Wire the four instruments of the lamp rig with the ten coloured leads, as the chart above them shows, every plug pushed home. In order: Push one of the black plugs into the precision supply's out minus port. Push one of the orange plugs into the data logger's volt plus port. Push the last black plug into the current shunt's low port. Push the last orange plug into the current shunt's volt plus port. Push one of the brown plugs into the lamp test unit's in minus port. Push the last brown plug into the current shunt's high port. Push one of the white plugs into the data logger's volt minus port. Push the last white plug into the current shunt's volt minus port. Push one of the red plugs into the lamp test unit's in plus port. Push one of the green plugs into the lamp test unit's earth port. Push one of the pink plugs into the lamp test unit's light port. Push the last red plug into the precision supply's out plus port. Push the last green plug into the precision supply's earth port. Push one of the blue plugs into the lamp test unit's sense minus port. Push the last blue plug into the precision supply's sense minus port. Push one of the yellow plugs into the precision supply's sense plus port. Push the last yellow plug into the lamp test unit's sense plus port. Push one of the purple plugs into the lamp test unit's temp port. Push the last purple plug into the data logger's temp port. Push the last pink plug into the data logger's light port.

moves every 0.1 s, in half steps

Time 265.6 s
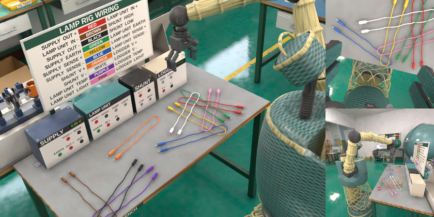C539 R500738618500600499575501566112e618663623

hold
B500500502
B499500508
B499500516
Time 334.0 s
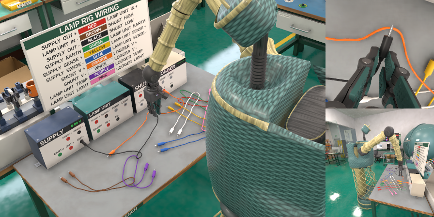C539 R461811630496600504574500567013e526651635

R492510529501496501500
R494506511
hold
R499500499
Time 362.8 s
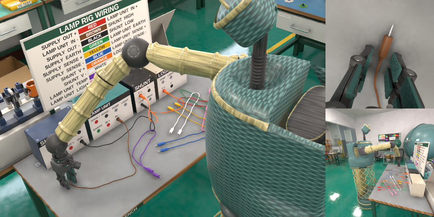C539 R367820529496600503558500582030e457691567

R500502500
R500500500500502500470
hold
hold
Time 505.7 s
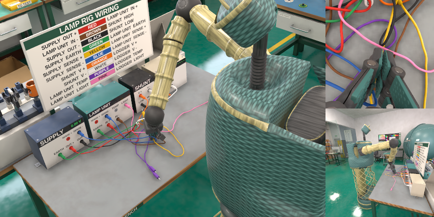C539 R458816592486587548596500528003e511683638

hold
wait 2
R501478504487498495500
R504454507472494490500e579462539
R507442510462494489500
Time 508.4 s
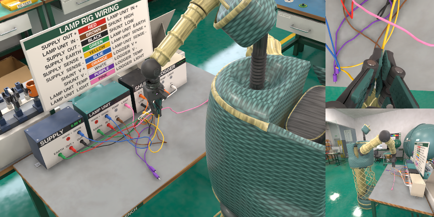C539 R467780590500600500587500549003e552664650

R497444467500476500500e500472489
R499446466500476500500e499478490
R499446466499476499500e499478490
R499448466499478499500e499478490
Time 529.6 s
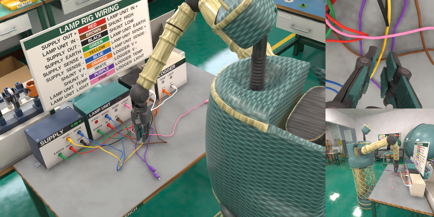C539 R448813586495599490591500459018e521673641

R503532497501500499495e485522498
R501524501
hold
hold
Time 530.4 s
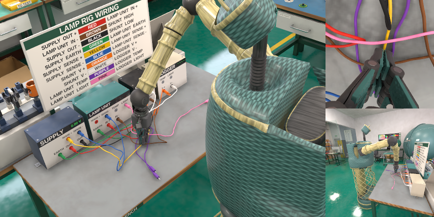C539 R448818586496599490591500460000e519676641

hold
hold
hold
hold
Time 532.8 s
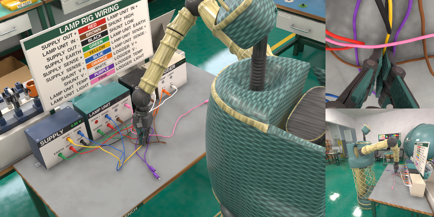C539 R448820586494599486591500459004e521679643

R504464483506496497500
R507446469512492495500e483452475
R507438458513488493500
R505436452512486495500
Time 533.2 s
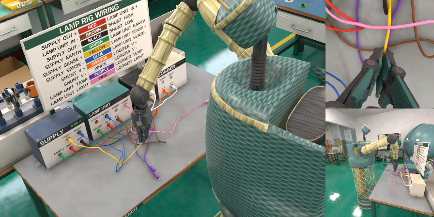C539 R449809580497600492594500465004e519669639

R501436453510488496500e480444464
R501436453510488496500e484448465
R498438450507488496500e483452464
R490448444504490499500e477462464
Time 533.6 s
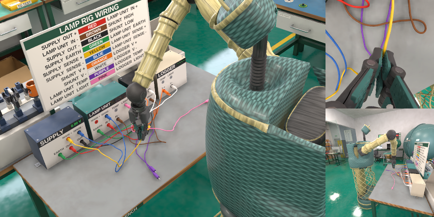C539 R449796570499600499596500474004e515657631

R483458437501490499500e472476466
R480466434499490499500e469482466
R479470435499492499500e467486468
R480486437500492500500e462496467
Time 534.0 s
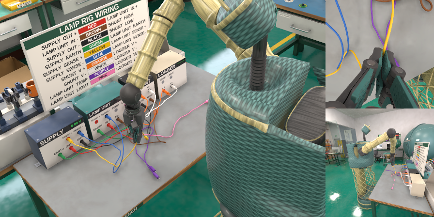C539 R445788557500600500598500480004e508652623

R483506440500492500500e456506467
R481516441499494501500e455512466
R481516444499494501500e455512466
R483514443500494500500e455512463
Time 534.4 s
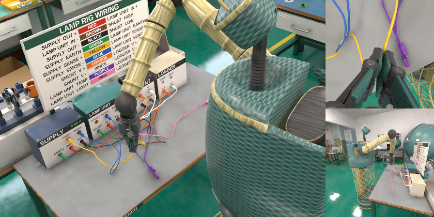C539 R441790544500600500599500485004e498654615

R484516441500494500500e453514461
R484528438500494500500e449520457
R484540438499494501500e447526454
R484546438499494501500e447534454
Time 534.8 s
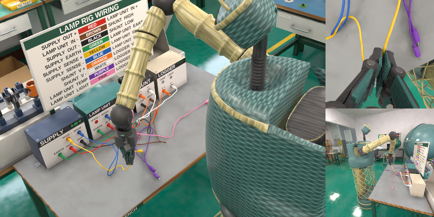C539 R438796531501600500599499490004e487659606

R483546437499494501500e448536453
R484546436500494500500e448538450
R484544436501494501500e450538448
R483546437500494503500
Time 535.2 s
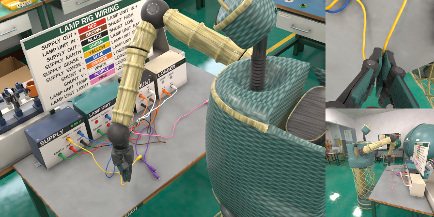C539 R434806518501600501600499494004e475667595

R481550436499496501500
R481550436e456546443
R484548438500498500500e461544449
R488538451e471536459
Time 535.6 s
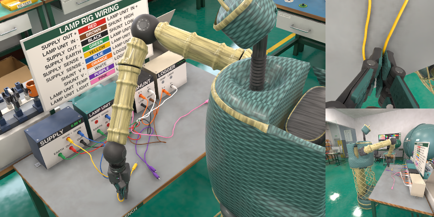C539 R430817504501600500600499496004e466677582

R493524469
R498510486
hold
hold
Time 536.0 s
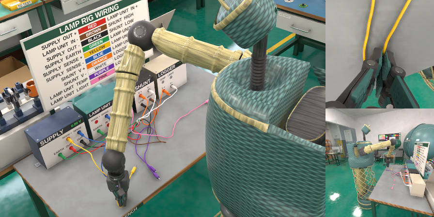C539 R429820500500600500600500496004e463679579

hold
R501500499500500500520
hold
hold
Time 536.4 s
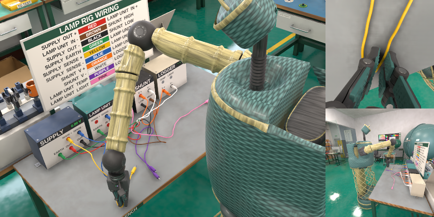C539 R430820500500600500600500497020e463679579

hold
R497502500
hold
hold
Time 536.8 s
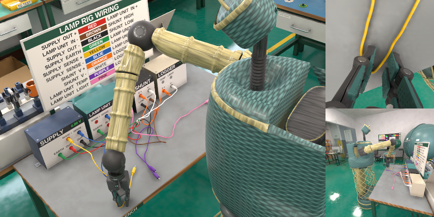C539 R429820500500600500600500496023e463679579

R500474506500498500500
R501448513499496501520e522464526
R500440527496492501500e531466545
R501448540493488498500e537478564
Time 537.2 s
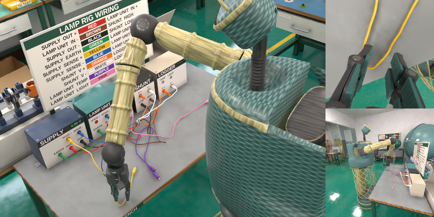C539 R430812502500600499600500500043e467674584

R497452547492486500500e541484571
R495456545490486498500e542490570
R495472548493486498500e538502565
R495488554493486498500
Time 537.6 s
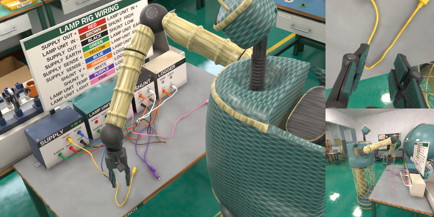C539 R429802513501600493599500510044e476672598

R493496555493486498500
R492498553493488498500
R496498531496492498500
hold
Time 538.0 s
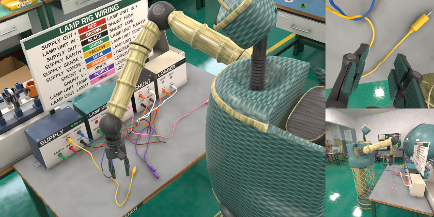C539 R428802523502599488598500519044e482675609

R501500499
hold
R500500500
hold
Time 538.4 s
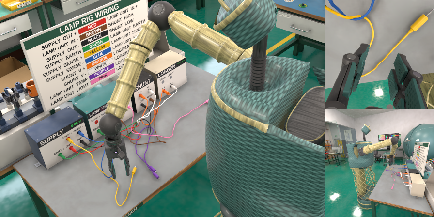C539 R428802523503599488598500519044e482675609

R507502507500502500486e507502510
R520506522500506500500e516500520
R533514535500518500500e523492525
R535520541500538500500e524486524
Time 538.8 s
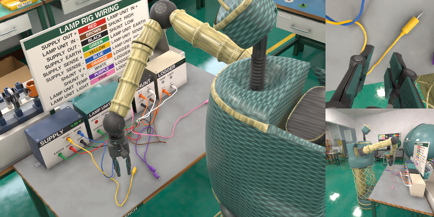C539 R431803527502599488599500513030e485674612

R535524538500548500500e522484518
R530524535501546501500e518486513
R523522525500532500500e511494509
R514522515500518500500e501502501
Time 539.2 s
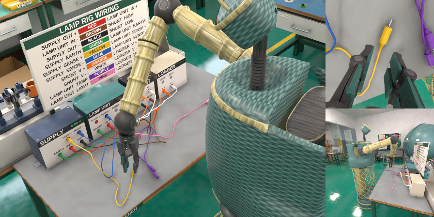C539 R438809534498599488598500482030e489672615

R507518507e497506500
hold
hold
R500500500
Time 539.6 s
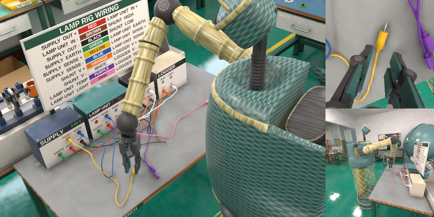C539 R439811535497599488598500479030e489672616

hold
hold
R494516500
R490532501
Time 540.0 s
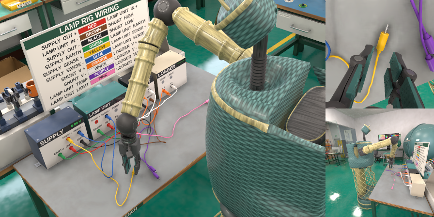C539 R438813536497599488598500479030e488673615

R493538501
R497530500e490524498
R500520497
R500512497
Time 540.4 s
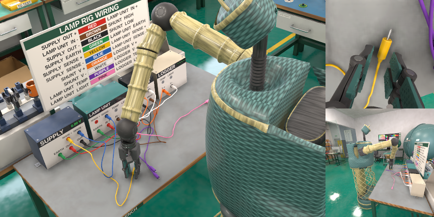C539 R437819535497599488598500479030e485678614

hold
hold
R500500500500500500470
hold
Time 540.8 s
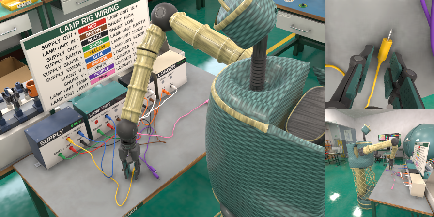C539 R437820535497599488598500479027e485679614

hold
hold
hold
hold
R498480504500498500500
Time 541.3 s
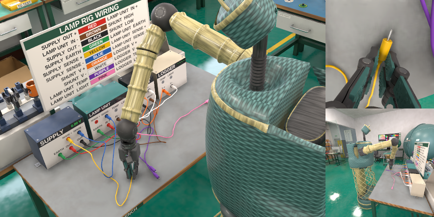C539 R437820535497599488598500479013e485679614

R495460513500494500500
R484446533500482500500e534480528
R474446554500468500500e546494547
R464448574499456499500e550502552
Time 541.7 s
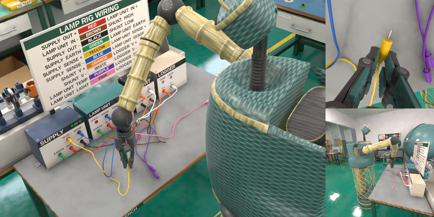C539 R433808544499599488600500496013e492675620

R463450583501450499500e550504549
R461450585501446499500e546510544
R463452583501442499500e540510537
R460458583500440500500e530512530
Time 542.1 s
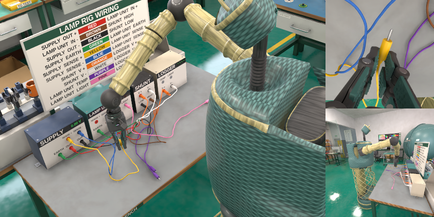C539 R425797563505599489593500537013e502676630

R454466583501442501500e520516522
R447482584503448500500e507524513
R443498580503458500500e494534505
R446510569501474501500
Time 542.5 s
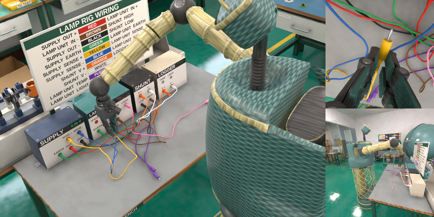C539 R414794580508599491575500566013e504682633

R454516553501490501500
R467514535
R479512519
R490506509
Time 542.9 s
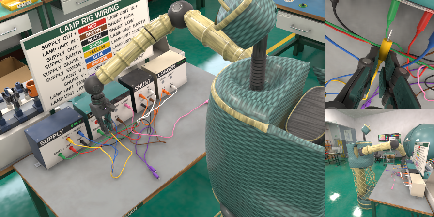C539 R407797587508599491573500568013e502686633

hold
hold
hold
R488498508e497510500
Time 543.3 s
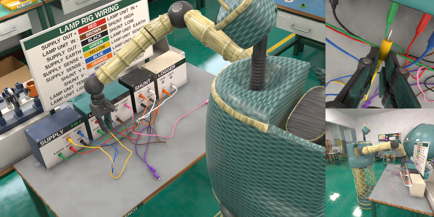C539 R407797588508599492573500568013e502686632

R478498517e493514498
R476500522e492512497
R482500519e496508498
R487500515
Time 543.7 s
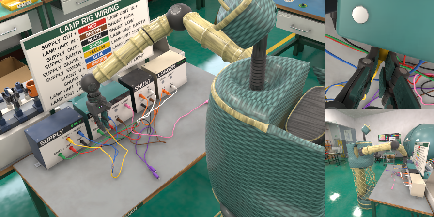C539 R403797592508599491573500568013e501688632

R487498515
R485500516
R484500518
R485500516
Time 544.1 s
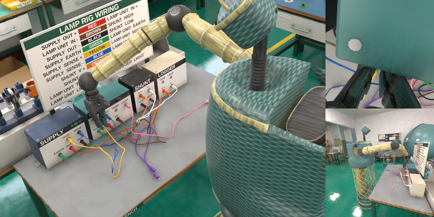C539 R400797595508599491573500568013e499690631

R485500514
hold
hold
R496500504503498503500
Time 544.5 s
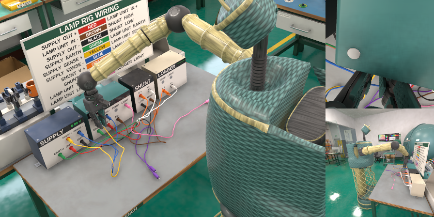C539 R399797596509599491573500568013e499690631

R497500503
hold
hold
R500500500
R500500497
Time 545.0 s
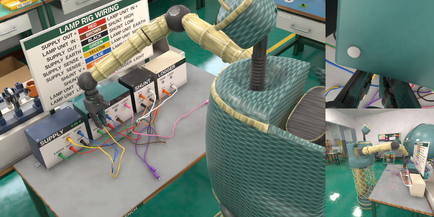C539 R399797596508599492573500568013e499689631

R502500496
hold
hold
R502498496499500499511
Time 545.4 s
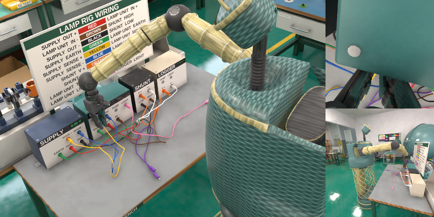C539 R399797596508599492573500568013e499689631

hold
R501500499500500500500
R500500500
hold
hold
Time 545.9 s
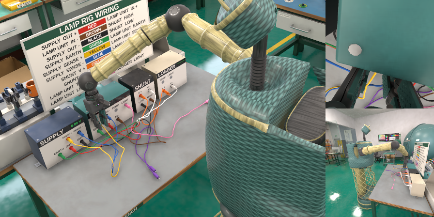C539 R400797595508599492573500568024e499689631

hold
R507482493500498500500e508496506
R513464485500494500500
R525464474500474500500
